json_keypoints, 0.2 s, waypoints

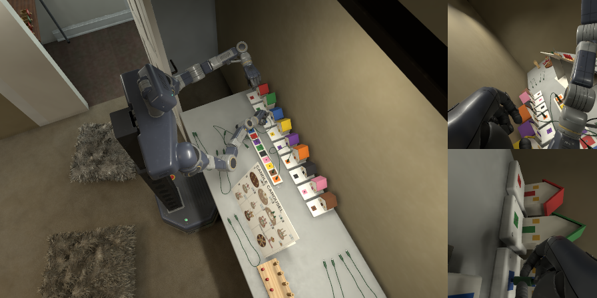R 649 95 36, 65 -21 -73, 45 88 15, 0, tips 17 36 106, 18 57 109, 7 45 64, -10 43 57, -22 41 52. L 579 187 283, 0 -50 -87, -1 87 -50, 12, tips 18 -28 106, 18 -65 107, 7 -44 75, -10 -41 66, -21 -39 59. Base. Camera 79 -742 1607, 14 43 -89, 93 -37 -3
{"right": {"points": [570.3, 120.4, 123.1, 644.3, 86.1, 34.5, 653.4, 103.9, 37.5], "thumb": [16.6, 35.8, 106.5], "index": [18.2, 57.3, 109.3], "middle": [6.9, 44.9, 63.6], "ring": [-10.5, 42.9, 56.6], "little": [-21.7, 41.3, 51.7]}, "left": {"points": [578.5, 247.4, 386.6, 578.7, 201.0, 274.8, 579.1, 173.5, 290.7], "thumb": [17.6, -28.0, 106.3], "index": [17.6, -65.4, 107.4], "middle": [6.5, -44.0, 74.7], "ring": [-10.3, -40.6, 66.0], "little": [-21.3, -39.5, 59.3]}, "base": [0.0, 0.0, 0.000]}

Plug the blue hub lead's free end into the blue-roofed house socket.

{"right": {"points": [566.6, 116.8, 106.1, 641.7, 85.9, 17.1, 650.6, 103.5, 20.9], "thumb": [21.9, 62.7, 85.8], "index": [25.2, 29.2, 85.3], "middle": [6.9, 45.2, 63.7], "ring": [-9.8, 42.6, 56.6], "little": [-21.3, 41.6, 52.0]}, "left": {"points": [578.5, 247.8, 386.9, 579.1, 201.7, 275.0, 579.5, 173.8, 291.1], "thumb": [17.6, -27.1, 106.2], "index": [17.6, -65.2, 107.4], "middle": [6.5, -43.5, 74.2], "ring": [-10.7, -40.2, 66.2], "little": [-21.6, -39.4, 59.6]}, "base": [0.1, 0.4, 0.000]}
